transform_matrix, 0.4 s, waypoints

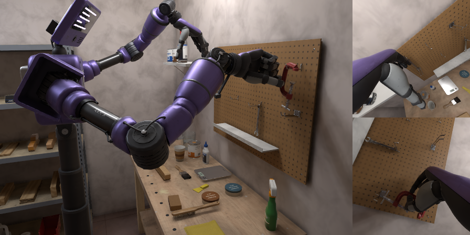R 975 -562 685, 78 -54 -32, 60 78 15, 0, tips 31 64 196, 31 101 197, 12 79 110, -17 76 98, -39 73 89. L 820 129 807, 0 0 -100, -100 0 0, 168, tips 26 18 216, 37 -182 218, 7 -183 219, -22 -184 213, -49 -181 180. Camera 177 -1476 811, 30 92 -24, 95 -32 -3
right matrix: -0.172 0.605 0.778 0.975 0.308 0.783 -0.541 -0.562 -0.936 0.146 -0.321 0.685; gripper: 0.000; thumb: 0.031 0.064 0.196; index: 0.031 0.101 0.197; middle: 0.012 0.079 0.110; ring: -0.017 0.076 0.098; little: -0.039 0.073 0.089
left matrix: 0.001 -1.000 0.000 0.820 -1.000 -0.001 0.003 0.129 -0.003 0.000 -1.000 0.807; gripper: 0.168; thumb: 0.026 0.018 0.216; index: 0.037 -0.182 0.218; middle: 0.007 -0.183 0.219; ring: -0.022 -0.184 0.213; little: -0.049 -0.181 0.180

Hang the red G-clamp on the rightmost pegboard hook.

right matrix: -0.172 0.605 0.777 0.974 0.308 0.782 -0.541 -0.562 -0.936 0.147 -0.321 0.685; gripper: 0.010; thumb: 0.031 0.054 0.196; index: 0.030 0.108 0.197; middle: 0.012 0.078 0.113; ring: -0.017 0.075 0.100; little: -0.038 0.072 0.092
left matrix: 0.000 -1.000 0.001 0.820 -1.000 0.000 0.002 0.129 -0.002 -0.001 -1.000 0.807
